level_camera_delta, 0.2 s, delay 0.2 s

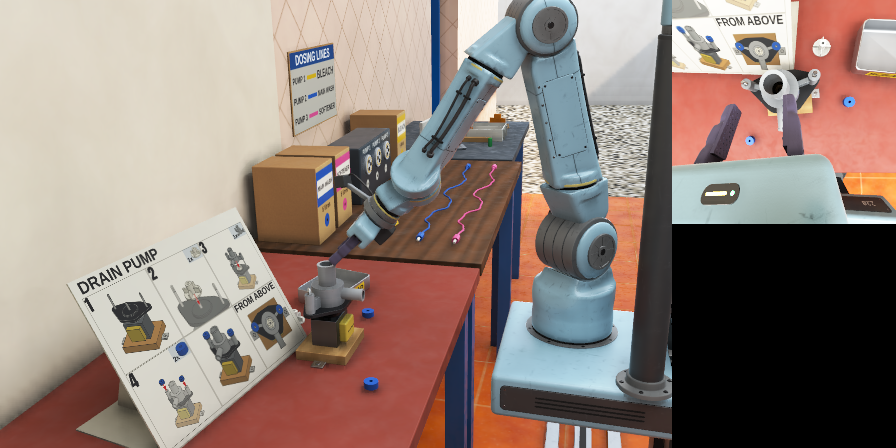R -6 437 1225, -69 70 18, 26 0 96, 52. Base. Camera 643, -2 30 95, 100 5 0

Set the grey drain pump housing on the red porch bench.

R496500506501494503500 B500500500
